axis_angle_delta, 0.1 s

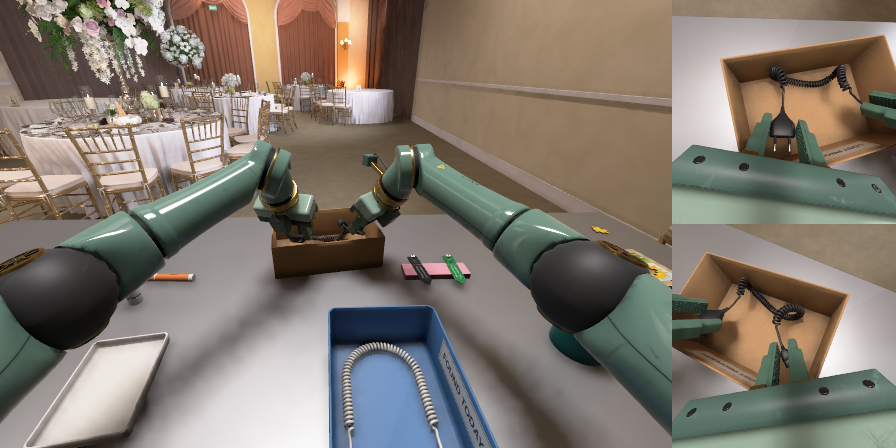R 794 -78 77, 44 40 -80, 68 -74 1, 13. L 776 55 75, 49 -15 -86, -29 -96 0, 34. Base. Camera 230 -4 392, 88 -4 -48, -5 -100 0

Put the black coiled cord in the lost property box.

right position: -0.1 0.8 -2.2; rotation: -0.85 0.53 -0.01 1.4; gripper: 0.0
left position: 0.1 -0.7 -2.5; rotation: 0.27 0.49 0.83 3.0; gripper: 0.0
base: 0.0 0.0 0.0
